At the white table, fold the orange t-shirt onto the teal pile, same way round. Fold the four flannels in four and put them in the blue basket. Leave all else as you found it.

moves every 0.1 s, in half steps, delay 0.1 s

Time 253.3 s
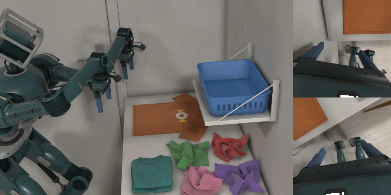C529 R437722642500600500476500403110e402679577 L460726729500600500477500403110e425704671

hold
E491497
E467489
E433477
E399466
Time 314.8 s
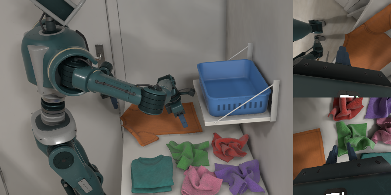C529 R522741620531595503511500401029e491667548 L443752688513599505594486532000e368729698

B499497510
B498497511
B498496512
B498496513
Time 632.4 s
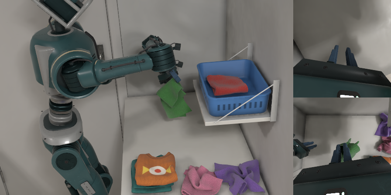C529 R519701647548586515529500404009e501638566 L519749706531593480445500416024e429717714

hold
hold
hold
hold
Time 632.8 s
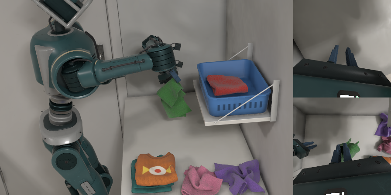C529 R519701647548586515529500404009e501638566 L519749706531593480445500416024e429717714

hold
hold
hold
hold
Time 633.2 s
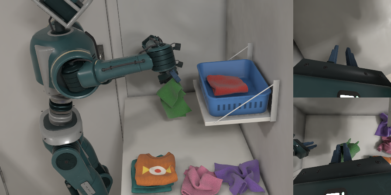C529 R519701647548586515529500404009e501638566 L519749706531593480445500416024e429717714

hold
hold
hold
hold
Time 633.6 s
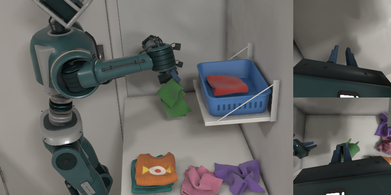C529 R519701647548586515529500404009e501638566 L519749706531593480445500416024e429717714

hold
hold
hold
hold
hold
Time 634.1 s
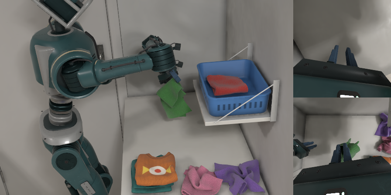C529 R519701647548586515529500404009e501638566 L519749706531593480445500416024e429717714

hold
hold
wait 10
R517502510
R534504519502500496500e503504516
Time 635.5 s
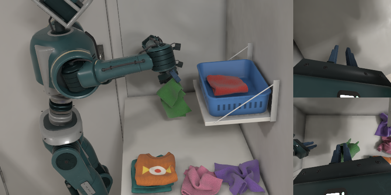C529 R520701648548586515529500404009e501638567 L519749706531593480445500416024e429717714

R554510529503500492500e504506524
R565518536503500490500e505514533
R569530540503498488500e507526537
R559540539505498486500e507534539
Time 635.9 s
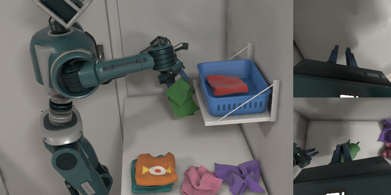C529 R533705655553583516529500404009e502641573 L519749706531593480445500416024e429718714

R530558525503500488500e506538529
R499572510503502490500e504540520
R474576498503504494500
R460574497
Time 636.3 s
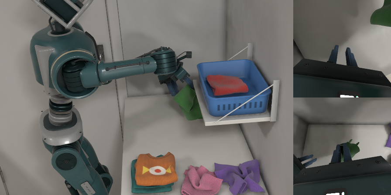C529 R535719658559579517528500404009e503649578 L519749706531593480445500416024e429718714

R454572496500504502500
R452570494e499540514
R446568493498504504500e498534520
R442564493
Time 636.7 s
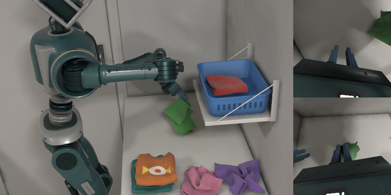C529 R525733657558580516526500403009e503657581 L519749706531593480445501416024e429717714

R438562493497504506500
R438558493
R435558490500502504500
R433556490500502504500e490540517
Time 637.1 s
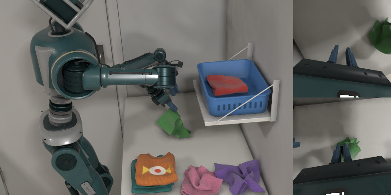C529 R512746655556581514524500403009e502667584 L519749706531593480445500416024e429718714

R432554492499504506500e488540521
R432554492497504506500e486544521
R428554492497504506500e484548521
R430550492499504506500e482546521
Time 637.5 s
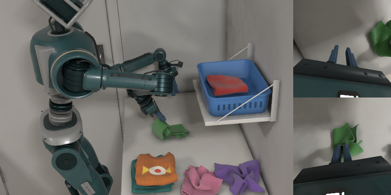C529 R497757653554584511521500402009e499676588 L519749706531593480445500416024e429718714

R428548492e480546520
R430546492500502504500e478546520
R440538495e480538520
R458528496
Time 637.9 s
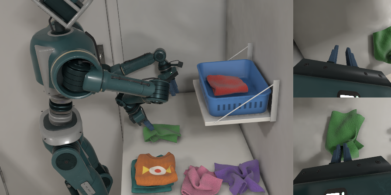C529 R483766652552585511519501402009e495685592 L519749706531593480445500416024e429718714

R478514498
hold
hold
hold
R498500498498500500521
